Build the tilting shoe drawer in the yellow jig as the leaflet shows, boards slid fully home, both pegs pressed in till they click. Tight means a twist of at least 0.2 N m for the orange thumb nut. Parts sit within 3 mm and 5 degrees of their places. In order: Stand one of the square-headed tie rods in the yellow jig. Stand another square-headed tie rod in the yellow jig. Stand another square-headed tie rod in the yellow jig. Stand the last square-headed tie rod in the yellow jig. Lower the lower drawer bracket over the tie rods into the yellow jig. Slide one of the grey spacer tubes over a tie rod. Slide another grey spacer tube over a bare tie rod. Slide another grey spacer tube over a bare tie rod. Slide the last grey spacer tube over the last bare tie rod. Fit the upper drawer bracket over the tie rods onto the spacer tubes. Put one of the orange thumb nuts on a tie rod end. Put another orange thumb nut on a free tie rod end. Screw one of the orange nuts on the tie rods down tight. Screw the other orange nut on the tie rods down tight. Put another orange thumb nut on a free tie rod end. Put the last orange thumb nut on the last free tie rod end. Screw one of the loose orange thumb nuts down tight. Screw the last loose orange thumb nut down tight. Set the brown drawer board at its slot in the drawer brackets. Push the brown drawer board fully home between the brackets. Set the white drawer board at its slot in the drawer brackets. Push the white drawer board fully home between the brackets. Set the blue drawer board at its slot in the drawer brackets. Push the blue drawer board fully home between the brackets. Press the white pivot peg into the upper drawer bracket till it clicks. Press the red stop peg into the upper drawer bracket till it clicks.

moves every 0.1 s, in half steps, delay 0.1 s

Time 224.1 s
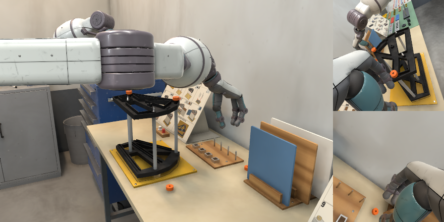C518 R555593504507599485592499539033t521531653i534585655m509585654e479522397 L448559564500600501427500568029t521466653i534417655m509417654e330544611

R570584470495464497500e500550506 L477500532500460500500
R561582475495470497500e498548513 L477496534500458500500
R543580482497478499500e497546516 L476500537500458500500
R524574490499488498500 L476498537502460499500
R511556495 L475498535501460497500
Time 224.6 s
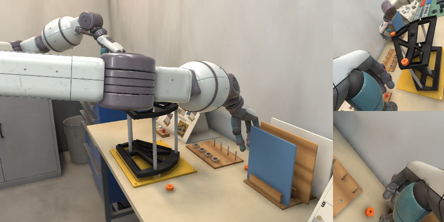C518 R572615497512598483577501563033t521531653i534585655m509585654e478533400 L441558574500600501406499534029t521466653i534417655m509417654e315540613

R501542497499498498500 L475498535501460497500
R500522500 L473496536500460500500
L475496535500462500500
L479498532500466500500
L481500527502472499500
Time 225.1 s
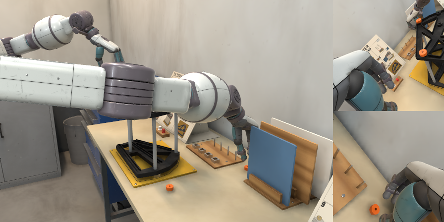C518 R573622497514598483577501564033t521531653i534585655m509585654e478538402 L435557583500600501400500501029t521466653i534417655m509417654e304535613

L487500519502478499500
L492500513500486500500
L496500508501492502500
hold
L500500500
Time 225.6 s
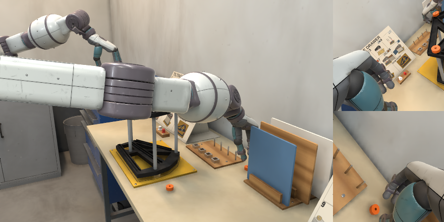C518 R573622497514598483577501564033t521531653i534585655m509585654e478538402 L432557586500600502401500486029t521466653i534417655m509417654e300534612

hold
hold
R501516502
R502532506
R500544506
R502540506
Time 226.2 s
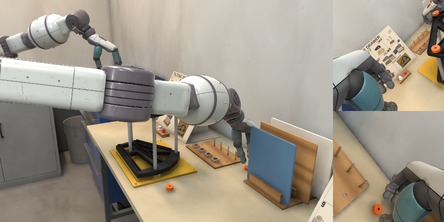C518 R573626498513598483577501564033t521531653i534585655m509585654e477540403 L432557586500600502401500486029t521466653i534417655m509417654e300534612

R501536502
R500530500e497510509
R499518498
hold
hold
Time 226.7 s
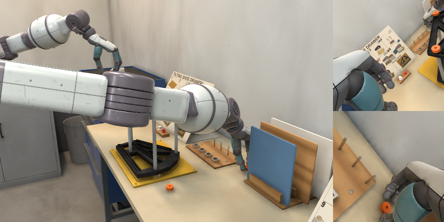C518 R573633498514598483576501564033t521531653i534585655m509585654e477544406 L432557586500600502401500486029t521466653i534417655m509417654e300534612

hold
R500502500
R500504500
R500506500
R500506500
R500506500
R500506500
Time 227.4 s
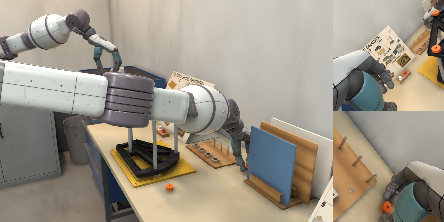C518 R573634498514598483577501564033t521531653i534585655m509585654e477544406 L432557586500600502401500486029t521466653i534417655m509417654e300534612

R500500500
hold
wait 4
Rt500504500i500497500m500498500
Rt500506500i500494500m500495500
Rt500506500m500491500
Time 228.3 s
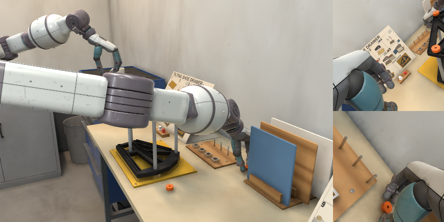C518 R573634498514598483577501564032t521532653i534584655m509584654e476544406 L432557586500600502401500486029t521466653i534417655m509417654e300534612

Rt500505500i500494500m500495500
Rt500504500i500495500m500495500
Rt500500499i500499500m501500500
Rt500503499i499499499m500498499
Rt501507498i499498499m500497499
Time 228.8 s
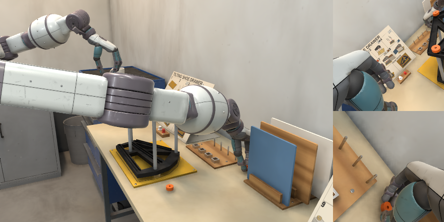C518 R573634498514598483577501564018t521538653i534577655m509577655e476544406 L432557586500600502401500486029t521466653i534417655m509417654e300534612

Ri499497499
Rt500507498i500496499m500497499
Rm499496499
hold
Rt500507499m500496498
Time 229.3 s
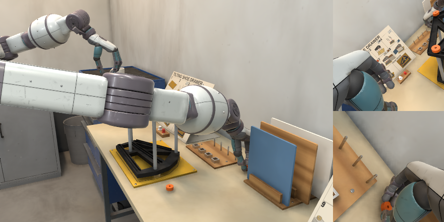C518 R573634498514598483577501564016t522540653i534576654m509576654e476544406 L432557586500600502401500486029t521466653i534417655m509417654e300534612

Ri499496499m500496498
R500488500
R500472500t501508498i499496499m500495499
R496452501t501509498i499495499
R488442502m500495498
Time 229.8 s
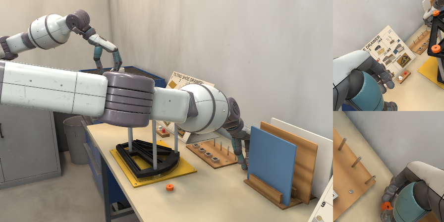C518 R573631498514598483577501564016t522540653i534576654m509576654e477543405 L432557587500600502401500486029t521466653i534417655m509417654e300534612

R476428503
R466416506t500509497e507448462
R456406507501500502500t500510497m500495498e506440460
R452400509e502440460
R449396510i499494498e501442464
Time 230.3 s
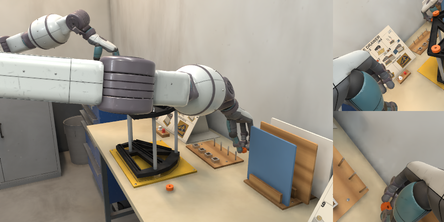C518 R567613499514598483576500564014t521541653i534576655m509574654e478533397 L432557586500600502401500486029t521466653i534417655m509417654e300534612

R449396510e501442470
R447398510e497444471
R447398510e497446476
R439400513e495448478
R428410512e496452480
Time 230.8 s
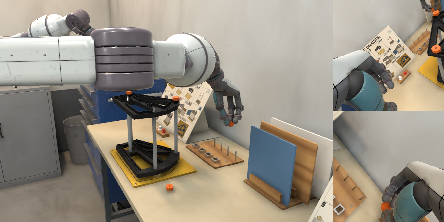C518 R554587501514598484576500564013t521541653i534575655m509574654e478518389 L432557587500600502401500487029t521466653i534417655m509417654e300533612

R421416514e494452481
R413426517e493454485
R403440518
R397452518
R391468520t502509498
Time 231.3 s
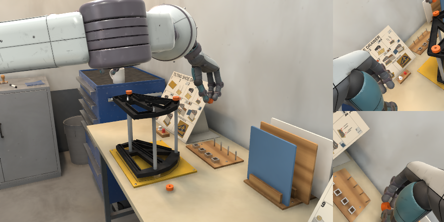C518 R534567504514598484576499564013t521541653i534575655m509574654e477507384 L432557586500600502401500487029t521466653i534417655m509417654e300533612

R389476520e497474503
R385486521e497474505
R383494522
R383500522
R385500521e501488523
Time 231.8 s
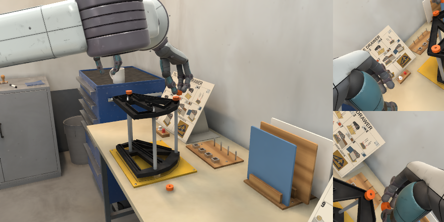C518 R506562508514598484577500564013t521541653i534576655m509574654e476502384 L432558586500600502401500487029t521466653i534417655m509417654e300534612

R385500521e501484529
R384500526e501482542
R391498532e501488556
R398496542e500486567
R414500546e499486570
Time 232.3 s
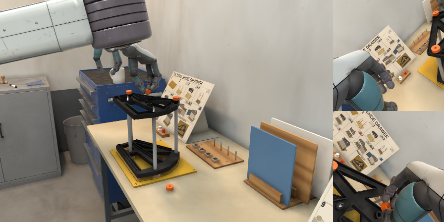C518 R480562513514598484577500564013t521541653i534576655m509574654e477499392 L432557586500600502401500487029t521466653i534417655m509417654e300534612

R428500544
R451508532
R472518517t502506499i499495499
R488518508t502505499m500497499
hold
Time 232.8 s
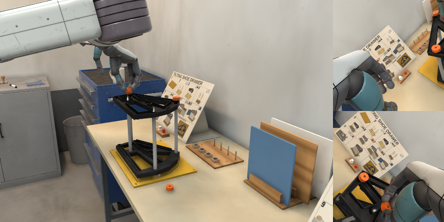C518 R461563523514598483577500564013t521541653i534576655m509574654e476498406 L432557587500600502401500486029t521466653i534417655m509417654e300534612

R500502500
hold
hold
R498500501500500494500
R498500501498500488500
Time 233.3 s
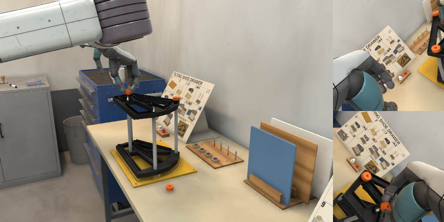C518 R461564523514598483577500564014t522541653i534576655m509574654e476499407 L432557586500600502401500486029t521466653i534417655m509417654e300534612

R494500502494500481500
R493502504492500475500
R491502505492500473500
R491504505492500475500m500498499e488474543
R494502502495500478500
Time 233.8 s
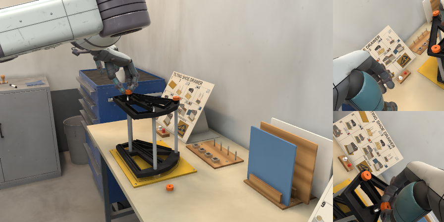C518 R460564523531593479576489565014t522541653i534576655m509574654e475495414 L432557587500600502401500486029t521466653i534417655m509417654e300534612

R494502502495500485500
R498502501498500492500
R501498502499500496500
R502500499
hold
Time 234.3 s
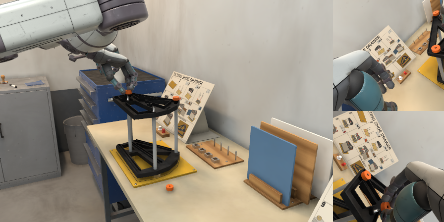C518 R460564523540589477574483565014t522541653i534576655m509574654e473492420 L432557586500600502401500486029t521466653i534417655m509417654e300534612

hold
R500502500
R498504501498500501500
R498506501497500499500
R500508500
R500508500
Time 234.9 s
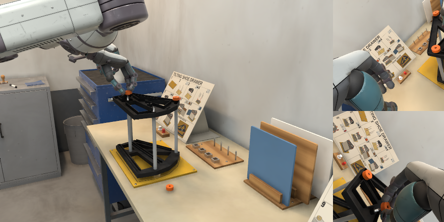C518 R460565523540588476574484565014t522541653i534576655m509574654e473492420 L432557586500600502401500486029t521466653i534417655m509417654e300534612

R500510500
R500510500
R500510500
R500510500
R500510500
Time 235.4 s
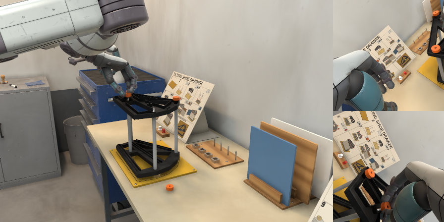C518 R460567523540588476574484565014t522541653i534576655m509574654e473493421 L432557586500600502401500486029t521466653i534417655m509417654e300534612

R500510500
R502508499
R502506499t500505498
hold
R500502500t500507498i499495498
